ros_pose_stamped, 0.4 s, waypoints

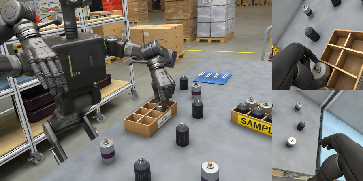R 498 -305 252, 0 1 -100, 100 0 0, 96, tips 15 -12 123, 21 106 124, 4 106 125, -13 107 122, -28 104 102. L 562 65 69, 0 0 -100, -92 38 0, 22, tips 15 -22 124, 15 -73 125, 7 -45 63, -10 -43 56, -22 -42 50. Base. Camera 1139 -531 456, -72 59 -36, 66 75 -9
right_pose: {position: {x: 0.4978, y: -0.3050, z: 0.2520}, orientation: {x: -0.706, y: -0.708, z: -0.003, w: 0.001}}
right_gripper: {position: 0.0960}
right_thumb: {thumb_x: 0.0150, thumb_y: -0.0120, thumb_z: 0.1231}
right_index: {index_x: 0.0211, index_y: 0.1056, index_z: 0.1242}
right_middle: {middle_x: 0.0040, middle_y: 0.1063, middle_z: 0.1253}
right_ring: {ring_x: -0.0125, ring_y: 0.1067, ring_z: 0.1216}
right_little: {little_x: -0.0281, little_y: 0.1044, little_z: 0.1022}
left_pose: {position: {x: 0.5625, y: 0.0647, z: 0.0686}, orientation: {x: 0.556, y: -0.831, z: 0.002, w: 0.001}}
left_gripper: {position: 0.0218}
left_thumb: {thumb_x: 0.0152, thumb_y: -0.0219, thumb_z: 0.1244}
left_index: {index_x: 0.0153, index_y: -0.0725, index_z: 0.1253}
left_middle: {middle_x: 0.0065, middle_y: -0.0449, middle_z: 0.0629}
left_ring: {ring_x: -0.0101, ring_y: -0.0432, ring_z: 0.0557}
left_little: {little_x: -0.0220, little_y: -0.0421, little_z: 0.0505}
base: {forward: 0.0000, left: 0.0000, turn_left: 0.000}

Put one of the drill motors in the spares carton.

right_pose: {position: {x: 0.4976, y: -0.3051, z: 0.2521}, orientation: {x: -0.706, y: -0.708, z: -0.003, w: 0.001}}
right_thumb: {thumb_x: 0.0149, thumb_y: -0.0120, thumb_z: 0.1231}
left_pose: {position: {x: 0.5624, y: 0.0646, z: 0.0673}, orientation: {x: 0.556, y: -0.831, z: 0.001, w: 0.001}}
left_gripper: {position: 0.0291}
left_thumb: {thumb_x: 0.0150, thumb_y: -0.0156, thumb_z: 0.1246}
left_index: {index_x: 0.0152, index_y: -0.0783, index_z: 0.1255}
left_middle: {middle_x: 0.0065, middle_y: -0.0444, middle_z: 0.0649}
left_ring: {ring_x: -0.0102, ring_y: -0.0423, ring_z: 0.0577}
left_little: {little_x: -0.0219, little_y: -0.0411, little_z: 0.0519}
base: {forward: 0.0000, left: -0.0001, turn_left: 0.000}
